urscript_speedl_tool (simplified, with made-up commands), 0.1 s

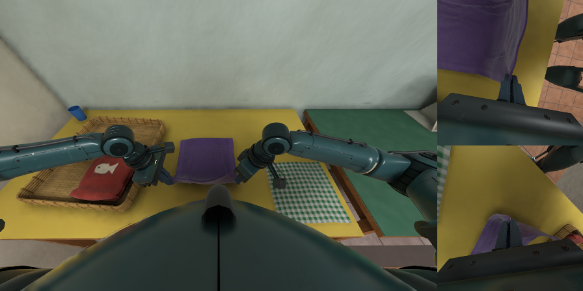R 70 456 236, -31 95 -1, -68 -23 -70, 4. L -166 457 231, 32 95 -1, -1 -1 -100, 3. Base. Head 0 50. Camera 587, 0 76 64, 100 0 0

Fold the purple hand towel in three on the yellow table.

right: speedl(in_tool([-0.056, -0.045, 0.007, -0.06, 0.07, 0.12]), a=5)
right: rq_move(255)
left: speedl(in_tool([-0.010, -0.068, 0.000, -0.07, 0.00, 0.01]), a=5)
left: rq_move(255)
set_base([0.000, 0.000, 0.00])
set_head([0.00, 0.00])
